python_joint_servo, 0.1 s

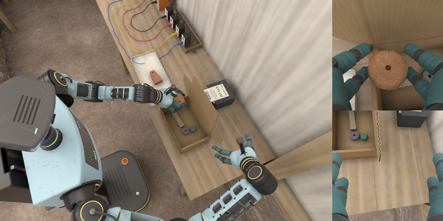R joints 64 42 -39 71 94 -89 25, 600 -219 248, 17 64 -75, 98 -12 12, 112, tips 19 -66 131, 19 66 131, -19 66 131, -19 -66 131. L joints 19 17 -35 121 2 -83 122, 535 87 147, 74 -12 -66, -16 -99 0, 41, tips 19 29 131, 19 -29 131, -19 -32 131, -19 31 131. Torso joints 702. Base. Camera 283 -329 1101, 16 38 -91, 90 -43 -1
right.servo_j([1.109, 0.726, -0.672, 1.234, 1.642, -1.553, 0.433])
right.gripper.move(0.112)
right.move_thumb(0.019, -0.066, 0.131)
right.move_index(0.019, 0.066, 0.131)
right.move_middle(-0.019, 0.066, 0.131)
right.move_ring(-0.019, -0.066, 0.131)
left.servo_j([0.334, 0.302, -0.606, 2.104, 0.026, -1.449, 2.126])
left.gripper.move(0.041)
left.move_thumb(0.019, 0.029, 0.131)
left.move_index(0.019, -0.029, 0.131)
left.move_middle(-0.019, -0.032, 0.131)
left.move_ring(-0.019, 0.031, 0.131)
torso.move(0.702)
base.move(0.000, 0.000, 0.000)

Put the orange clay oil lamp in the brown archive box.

right.servo_j([1.110, 0.726, -0.672, 1.234, 1.643, -1.554, 0.433])
left.servo_j([0.381, 0.127, -0.741, 1.885, -0.280, -1.430, 2.346])
left.move_index(0.019, -0.029, 0.132)
left.move_middle(-0.019, -0.015, 0.127)
left.move_ring(-0.019, 0.014, 0.127)
